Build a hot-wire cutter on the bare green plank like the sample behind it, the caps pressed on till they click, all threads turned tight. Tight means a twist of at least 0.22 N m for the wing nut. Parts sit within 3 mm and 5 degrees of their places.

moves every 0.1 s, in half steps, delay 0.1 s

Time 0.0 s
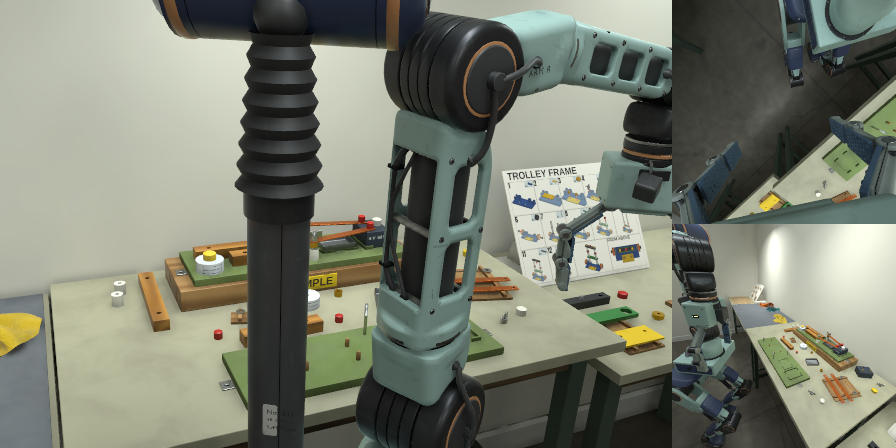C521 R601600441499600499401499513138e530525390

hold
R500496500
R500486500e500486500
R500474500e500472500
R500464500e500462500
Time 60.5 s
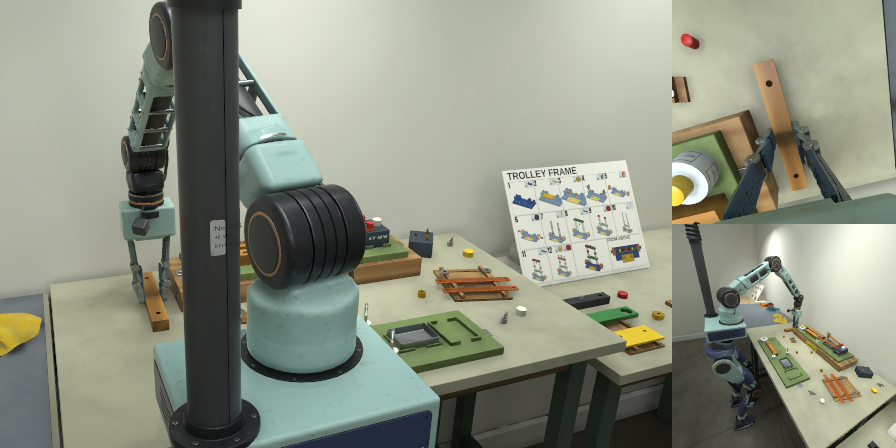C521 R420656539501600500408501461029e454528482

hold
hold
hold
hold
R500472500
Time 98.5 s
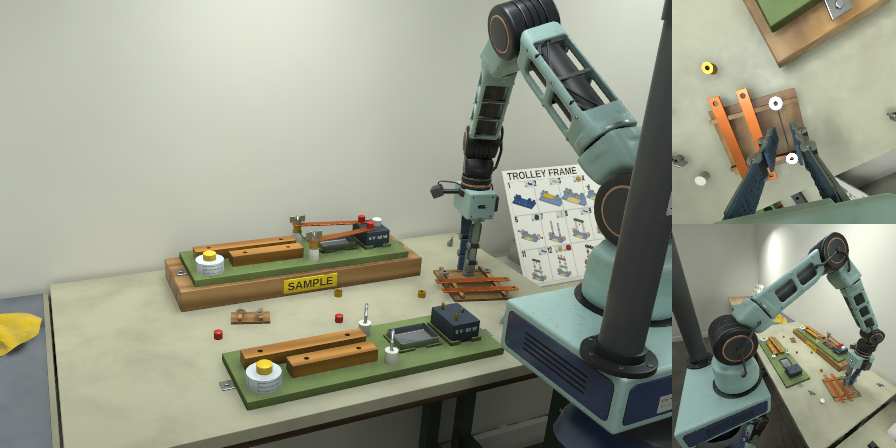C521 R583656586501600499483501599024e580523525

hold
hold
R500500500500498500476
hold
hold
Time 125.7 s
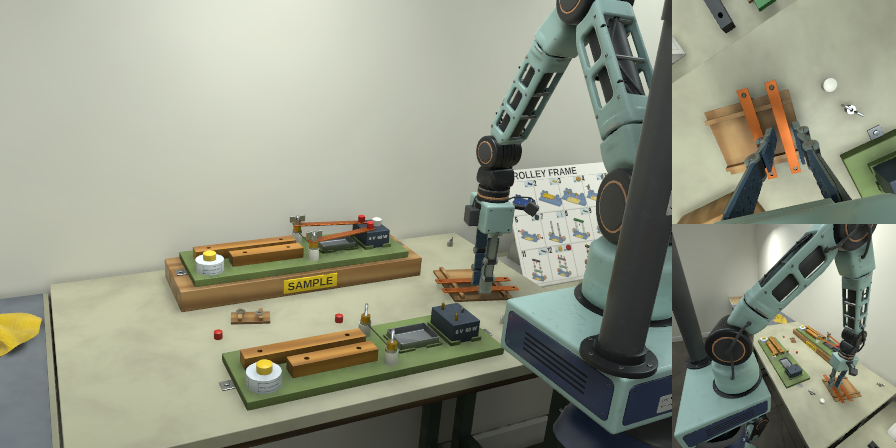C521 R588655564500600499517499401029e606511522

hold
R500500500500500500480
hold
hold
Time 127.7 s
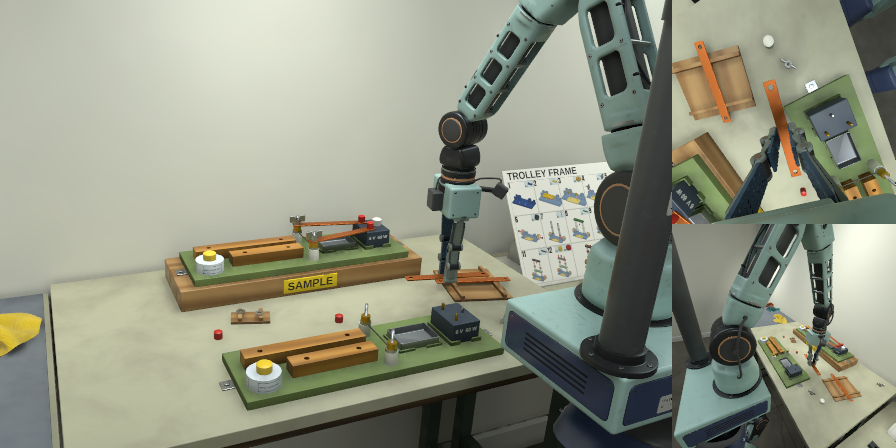C521 R563638537502600501521500402017e597497500

R434482428497498501500
R435486430499498502500
R439494435499498502500
R452510449500498500500
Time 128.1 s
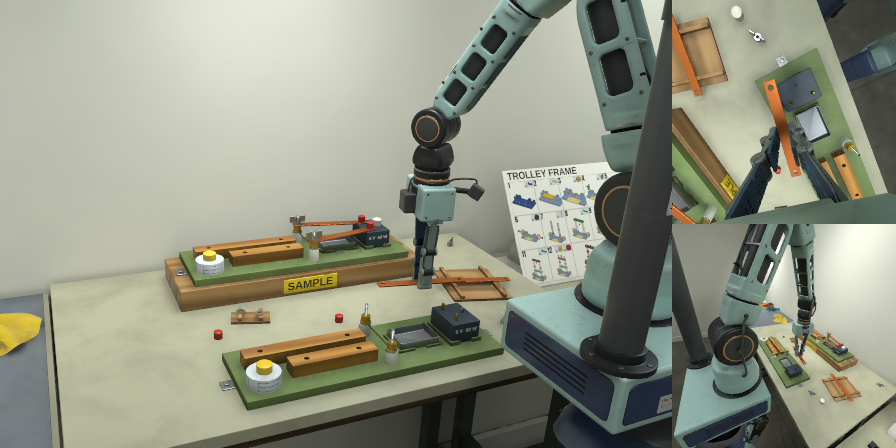C521 R548634522501600500522500402017e592495492

R468522466
R484518483
hold
R500498500
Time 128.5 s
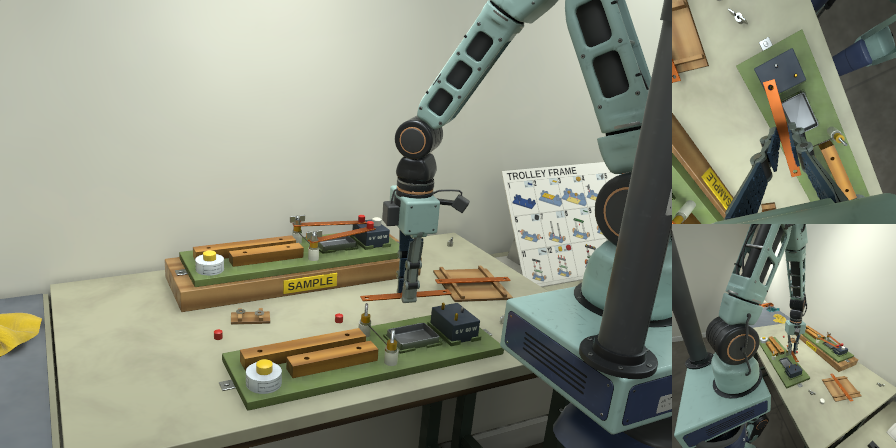C521 R542638515502600500523500403017e586496491

hold
hold
R500500500
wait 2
R500508500498498499500
R500518500
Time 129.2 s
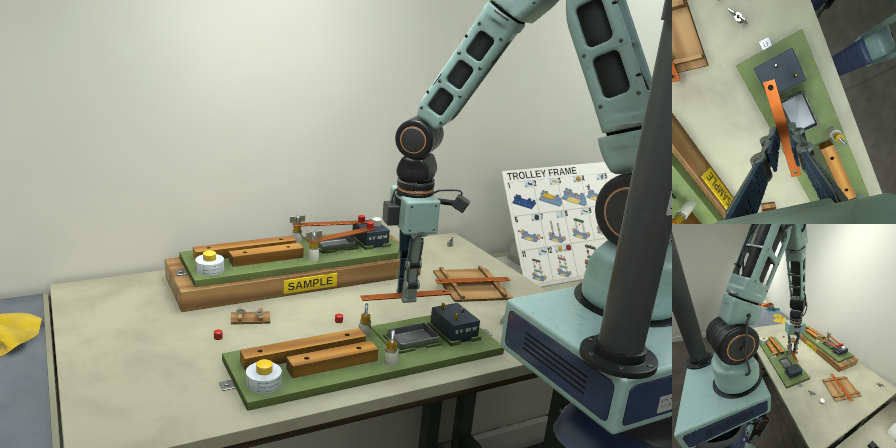C521 R542637515501600500523500403017e586496491

R499524502
R500524500
R500526500
R500526500
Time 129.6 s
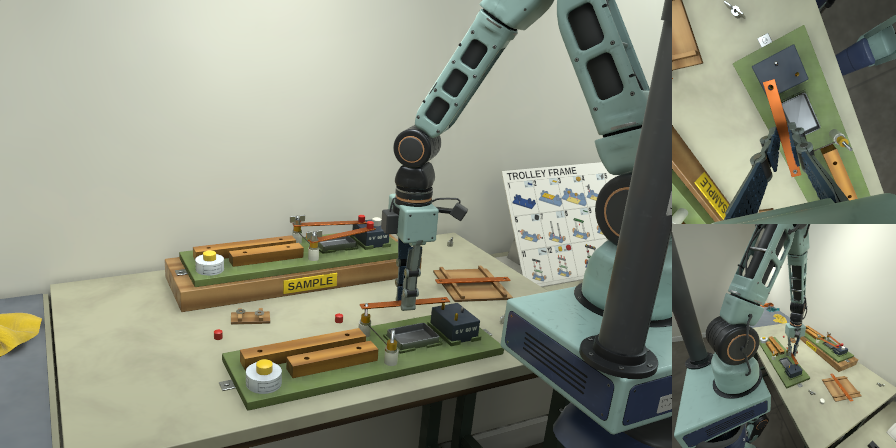C521 R542642515502600500523499403017e583498494

R500516500
hold
hold
R500500500
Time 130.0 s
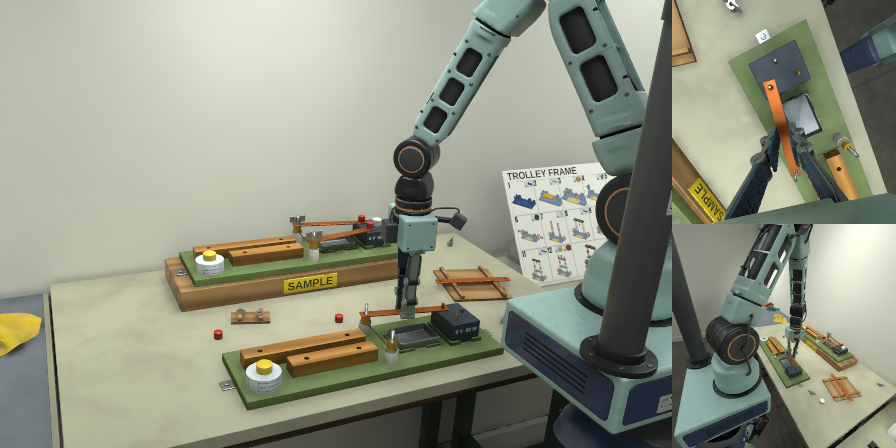C521 R542646515502600500523499403017e581500496

R500502500500500500513
hold
R500500500
hold
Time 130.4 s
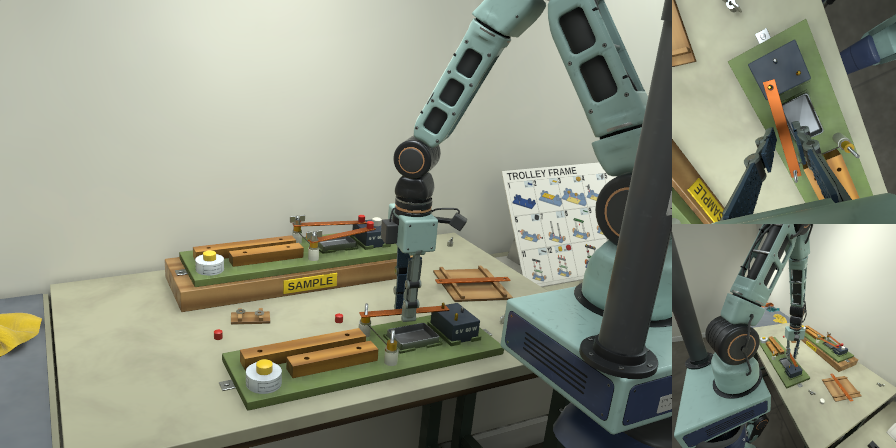C521 R542646515502600500523499403030e581500496

hold
hold
R503472504
R508446511
R528448537
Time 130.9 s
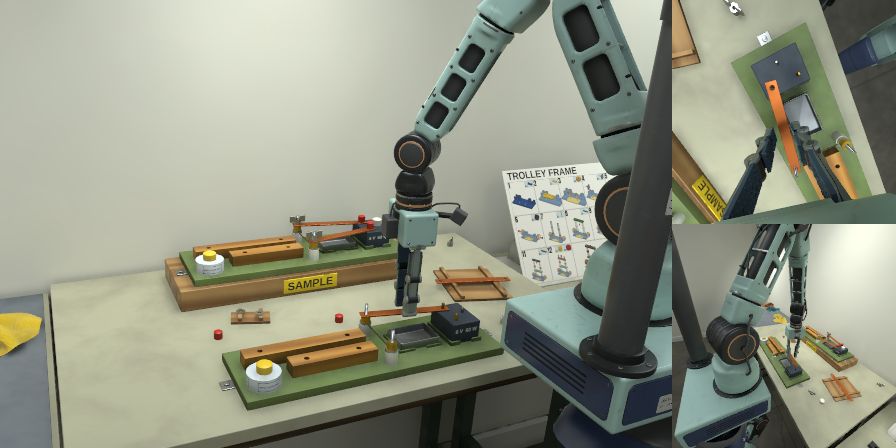C521 R542642516502600500523499403030e583499495

R548466565500502500500
R559488582
R564504587500502500500
R562512586500502500500
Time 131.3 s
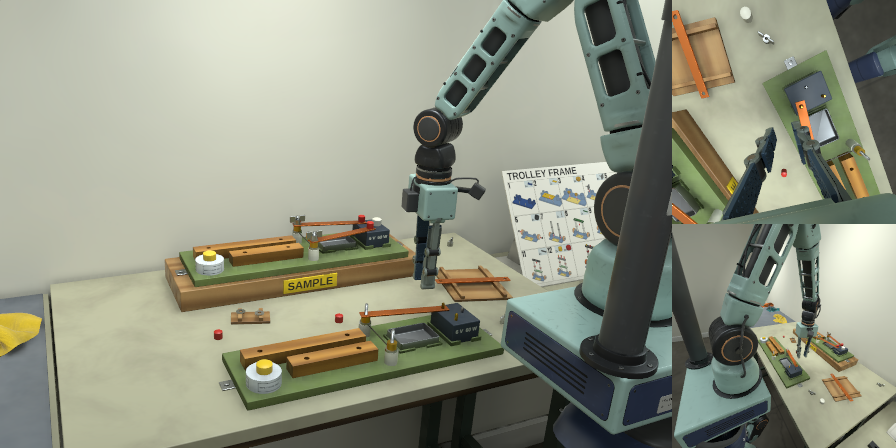C521 R553636530501600499522499403030e592496495

R564512587500504500500e518514539
R564510587
R562510586
R562512586503502499500
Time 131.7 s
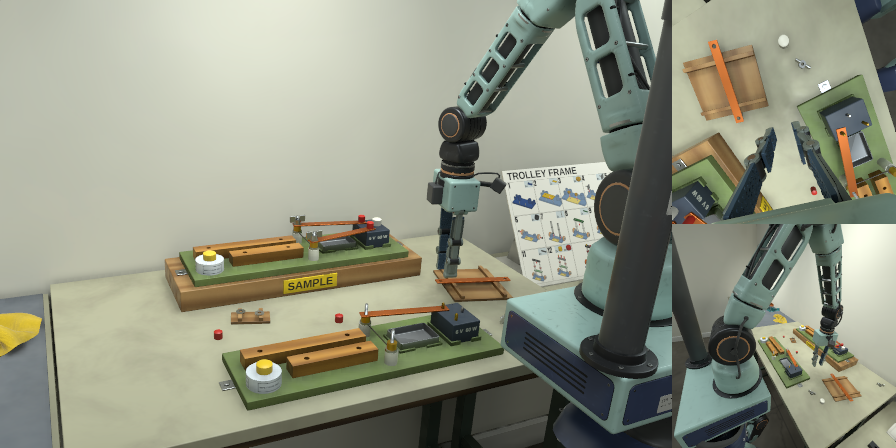C521 R567638549501600499520499402030e598499504

R562512586502504501500
R561514583
R557518577501502498500
R544528559501502498500
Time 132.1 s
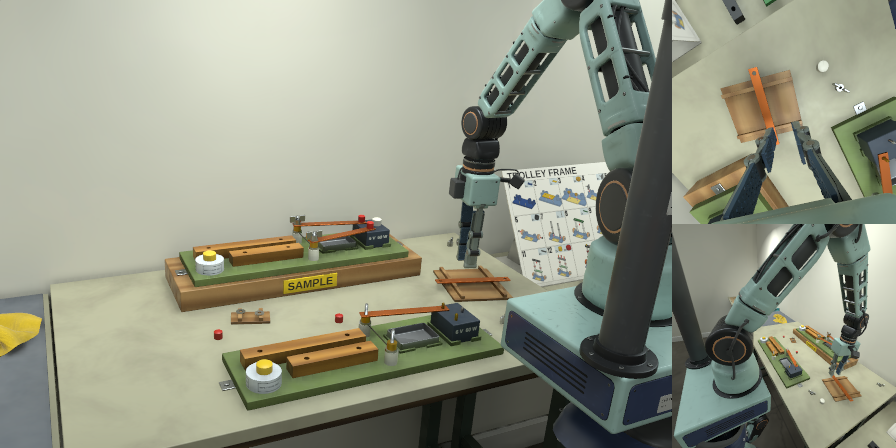C521 R580641567500600498519499402030e604505514

R528536541
R514524521
hold
hold
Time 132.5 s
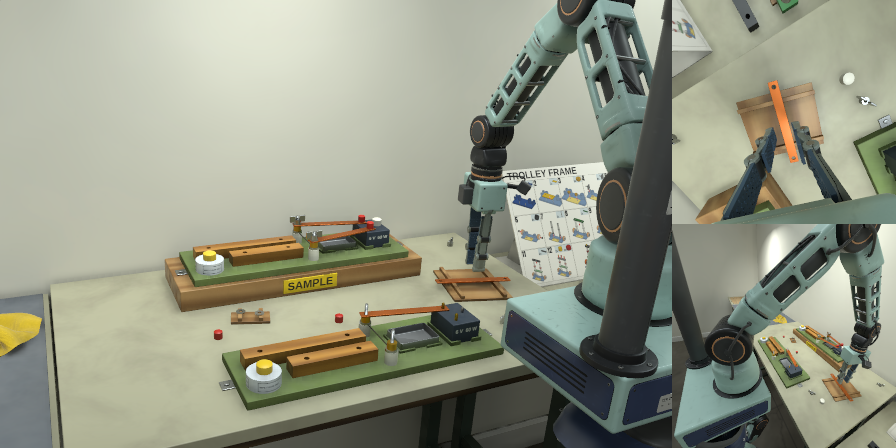C521 R586647575500600499518498402030e607511522

hold
R500502500
hold
hold
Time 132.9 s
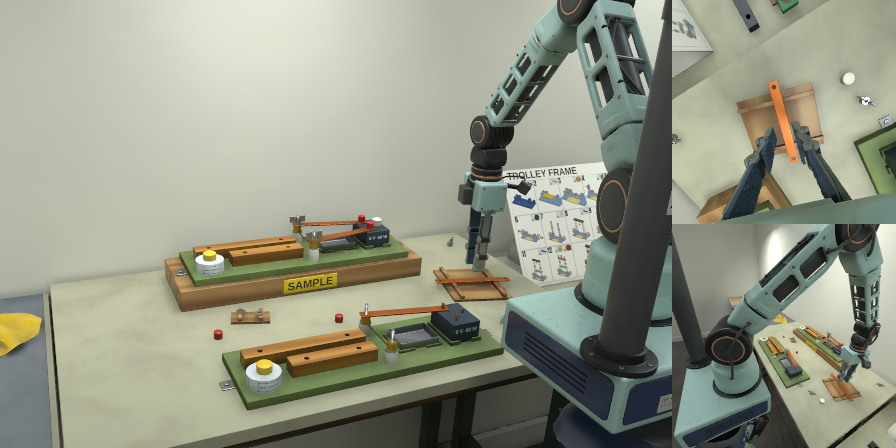C521 R586647575500600499518499402030e607511522

hold
R500518500
R500538500
R500546500
R498538499502502501500
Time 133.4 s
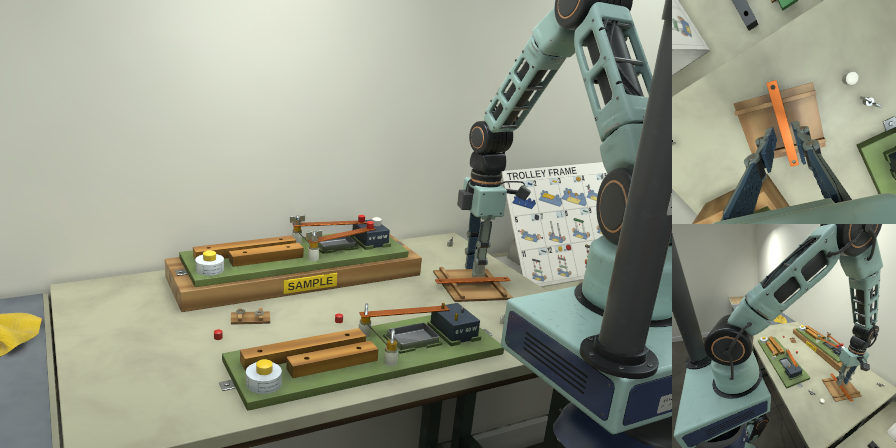C521 R586651575501600499518499402030e606513524

R499520497
R501506498
R500500500
hold
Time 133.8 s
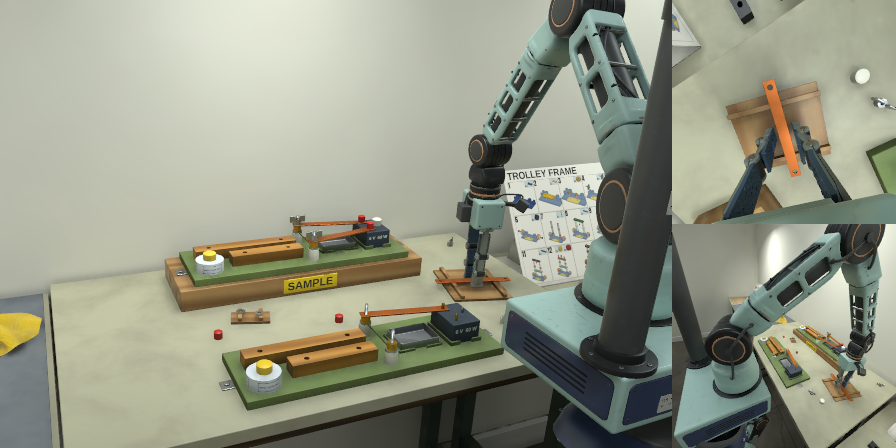C521 R586656575500600500517500401030e605516527

R500500500500500500480
hold
hold
hold
hold
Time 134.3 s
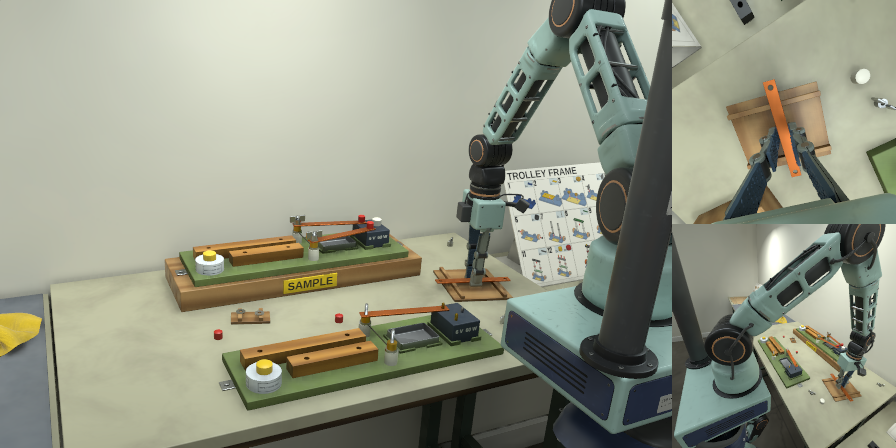C521 R586656575500600500517500401017e605516527

hold
hold
hold
R497472496500498500500
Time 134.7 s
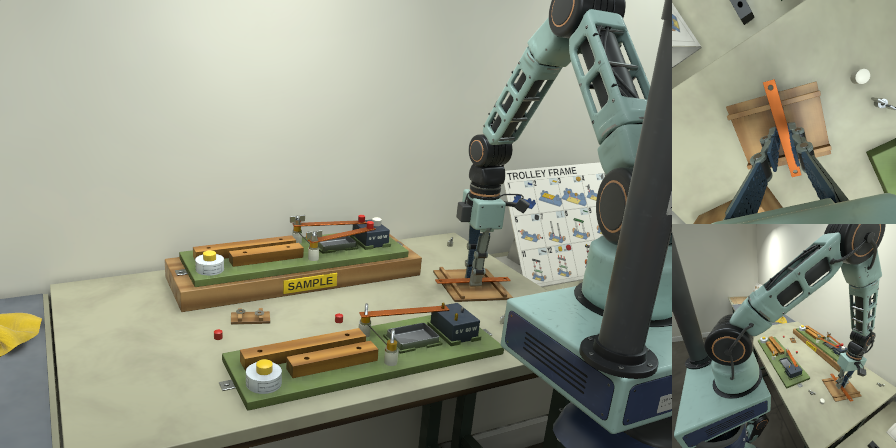C521 R586656575500600500517500401017e605516527

R493446487
R481440459500494500500
R468450432498488499500
R458464416498486499500
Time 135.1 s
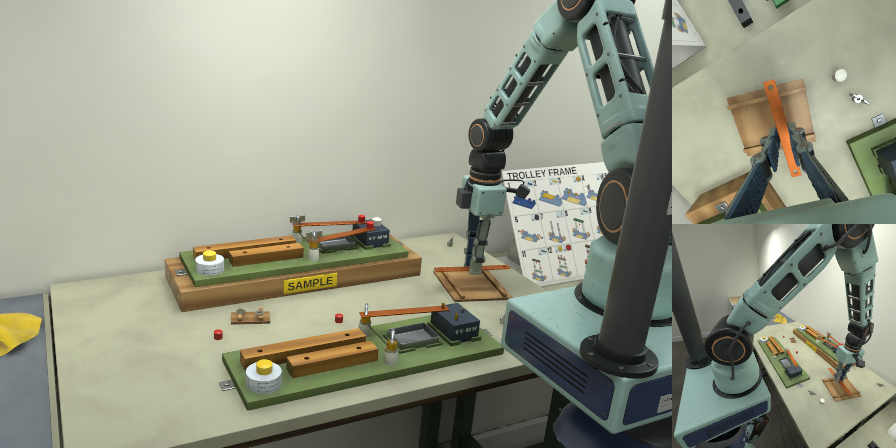C521 R582645566500600500522500402017e605506517

R455476407498486499500
R456484406500484500500
R455484407500484500500
R455484407498484499500
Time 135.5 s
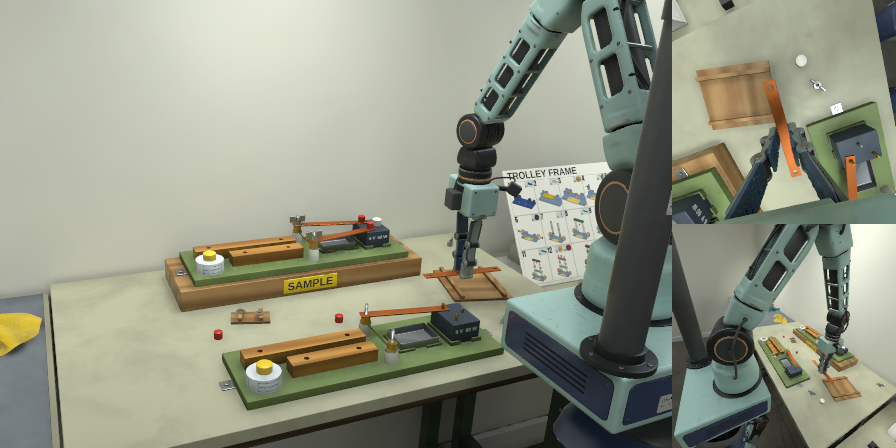C521 R573641548501600501532500405017e602500507

R455484407498484499500
R456484406497484501500
R456484406497486501500
R455484407498486499500
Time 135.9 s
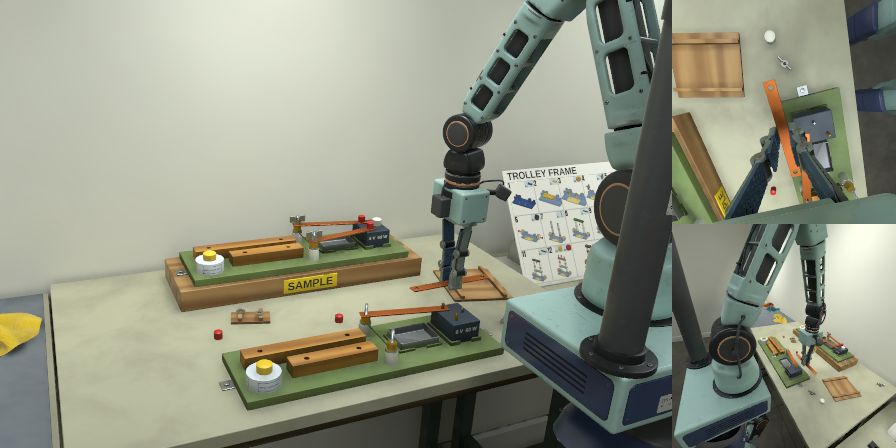C521 R562637525501600501544500410017e598493493

R455486407498484499500
R456490410497484501500
R459494414497486501500
R466510431497490501500
